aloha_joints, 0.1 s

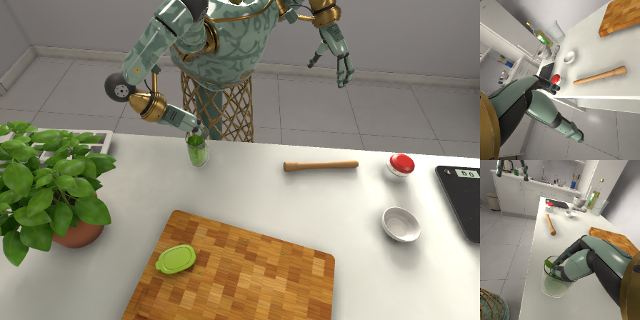R joints 145 14 -70 105 -117 94 76, 283 -326 1006, -14 49 -86, 96 28 0, 0, tips 13 33 103, 14 43 104, 5 37 53. L joints 140 11 75 90 103 78 -104, 403 -5 1090, 0 0 -100, -100 0 0, 81, tips 13 10 103, 18 -89 104, 3 -89 105. Torso joints 646. Camera 677 -586 1505, -41 44 -80, 68 73 6
[2.450, 0.186, 1.308, 1.572, 1.803, 1.356, -1.810, 1.00, 0.013, 0.010, 0.103, 0.018, -0.089, 0.104, 0.003, -0.089, 0.105, 2.538, 0.241, -1.227, 1.833, -2.042, 1.633, 1.328, 0.00, 0.013, 0.033, 0.103, 0.014, 0.043, 0.104, 0.005, 0.037, 0.053, 0.646]

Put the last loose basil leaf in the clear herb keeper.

[2.451, 0.188, 1.308, 1.575, 1.803, 1.356, -1.810, 1.00, 0.013, 0.010, 0.103, 0.018, -0.089, 0.104, 0.003, -0.089, 0.105, 2.526, 0.257, -1.220, 1.826, -2.036, 1.622, 1.316, 0.00, 0.015, 0.051, 0.095, 0.017, 0.026, 0.095, 0.005, 0.037, 0.055, 0.646]
